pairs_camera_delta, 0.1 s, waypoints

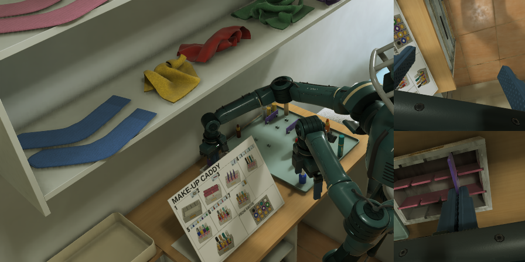R 75 131 1931, 11 78 61, -69 50 -52, 2. L 334 155 1436, 11 79 61, 28 56 -78, 110. Base. Camera 1362, -12 -79 -61

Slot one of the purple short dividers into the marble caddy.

R: position x=+0 y=+1 z=+1 rotation rx=-0.3 ry=-0.2 rz=-0.2 grip=-2 | L: position x=+0 y=+0 z=+0 | base forward=+0 left=+0 turn_left=+0.0
